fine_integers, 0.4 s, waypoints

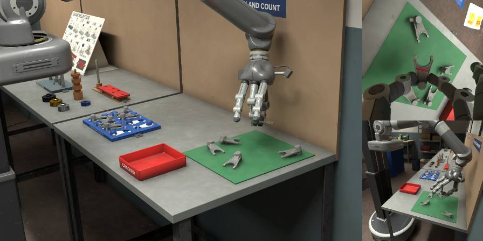R 681 -179 102, -27 -29 -92, -79 -48 39, 18, tips 0 -23 175, 30 102 173, 0 19 177, -30 97 175. Base. Camera -252 -1370 652, 46 82 -34, 86 -50 -5
68122,-17927,10197,24073,-13132,-1448,1803,0,-2257,17523,3034,10154,17338,0,1876,17716,-3034,9663,17523,0,0,0

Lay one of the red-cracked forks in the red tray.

64881,-15834,13961,21942,-11000,-1011,337,0,-1444,17265,3034,9608,17549,0,787,17313,-3034,9493,17651,2,0,3
